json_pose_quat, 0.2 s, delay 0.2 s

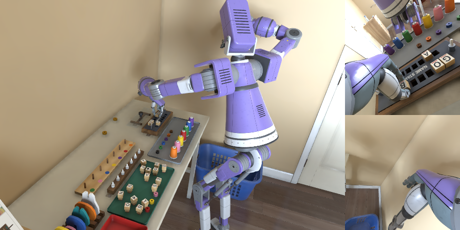R 452 -355 441, 0 0 -100, 100 0 0, 96, tips 15 -12 123, 21 106 124, 4 106 125, -13 107 122. L 487 181 43, 0 0 -100, 81 58 0, 12, tips 16 -27 124, 16 -61 126, 6 -45 62, -10 -43 56. Base. Camera -760 1061 893, 68 -55 -48, -59 -80 8
{"right": {"position": [0.452, -0.355, 0.441], "rotation": [0.001, 0.706, 0.708, 0.001], "gripper": 0.096, "thumb": [0.015, -0.012, 0.123], "index": [0.021, 0.106, 0.124], "middle": [0.004, 0.106, 0.125], "ring": [-0.013, 0.107, 0.122]}, "left": {"position": [0.487, 0.181, 0.043], "rotation": [0.001, 0.458, 0.889, -0.001], "gripper": 0.012, "thumb": [0.016, -0.027, 0.124], "index": [0.016, -0.061, 0.126], "middle": [0.006, -0.045, 0.062], "ring": [-0.010, -0.043, 0.056]}, "base": [0.000, 0.000, 0.000]}

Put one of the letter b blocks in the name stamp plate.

{"left": {"position": [0.486, 0.182, 0.059], "rotation": [0.001, 0.455, 0.890, -0.001], "gripper": 0.026, "thumb": [0.015, -0.016, 0.124], "index": [0.016, -0.076, 0.126], "middle": [0.006, -0.045, 0.064], "ring": [-0.010, -0.042, 0.061]}}
